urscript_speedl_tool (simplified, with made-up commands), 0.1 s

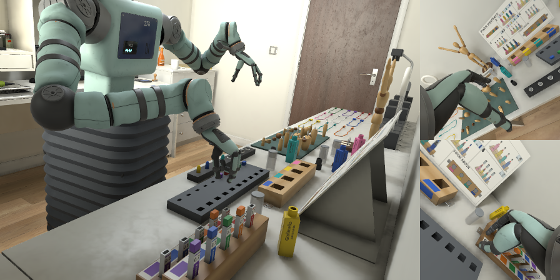R 62 294 678, 1 100 -1, 82 -1 -57, 9, tips 13 24 105, 13 55 105, 5 37 62. L 151 130 1239, 0 100 0, -91 0 40, 81, tips 13 10 103, 18 -89 104, 3 -90 105. Base. Camera 396, 3 29 96, 100 -10 0

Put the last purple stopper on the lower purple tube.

right: speedl(in_tool([0.199, -0.123, 0.053, 0.00, 0.00, 0.00]), a=5)
right: rq_move(227)
right: set_thumb([0.000, 0.000, 0.000])
right: set_index([0.000, 0.000, 0.000])
right: set_middle([0.000, 0.000, 0.000])
left: speedl(in_tool([0.000, 0.000, 0.000, 0.00, 0.00, 0.00]), a=5)
left: rq_move(0)
left: set_thumb([0.000, 0.000, 0.000])
left: set_index([0.000, 0.000, 0.000])
left: set_middle([0.000, 0.000, 0.000])
set_base([0.000, 0.000, 0.00])
